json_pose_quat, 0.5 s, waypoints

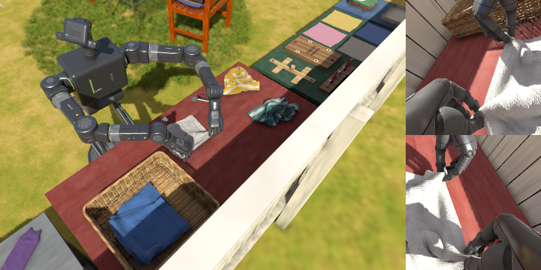R 659 92 828, 1 2 -100, 67 74 2, 1, tips 14 37 125, 21 54 127, 7 53 128, -13 47 122, -28 49 110. L 647 288 826, 1 -2 -100, -79 62 -3, 0, tips 19 -43 124, 24 -60 126, 3 -50 126, -13 -47 122, -27 -50 109. Base. Camera 1265 -360 1951, -45 42 -79, 67 74 2
{"right": {"position": [0.659, 0.092, 0.828], "rotation": [0.001, 0.358, 0.934, 0.010], "gripper": 0.001, "thumb": [0.014, 0.037, 0.125], "index": [0.021, 0.054, 0.127], "middle": [0.007, 0.053, 0.128], "ring": [-0.013, 0.047, 0.122], "little": [-0.028, 0.049, 0.110]}, "left": {"position": [0.647, 0.288, 0.826], "rotation": [0.002, -0.436, 0.900, -0.013], "gripper": 0.000, "thumb": [0.019, -0.043, 0.124], "index": [0.024, -0.060, 0.126], "middle": [0.003, -0.050, 0.126], "ring": [-0.013, -0.047, 0.122], "little": [-0.027, -0.050, 0.109]}, "base": [0.000, 0.000, 0.000]}

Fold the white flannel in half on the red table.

{"right": {"position": [0.702, 0.094, 0.807], "rotation": [0.001, 0.365, 0.931, -0.001], "gripper": 0.000, "thumb": [0.020, 0.077, 0.104], "index": [0.019, 0.029, 0.115], "middle": [0.005, 0.037, 0.119]}, "left": {"position": [0.688, 0.291, 0.805], "rotation": [-0.003, -0.437, 0.900, -0.002], "thumb": [0.020, -0.079, 0.104], "index": [0.020, -0.039, 0.117], "middle": [0.005, -0.038, 0.119], "ring": [-0.013, -0.048, 0.122]}}
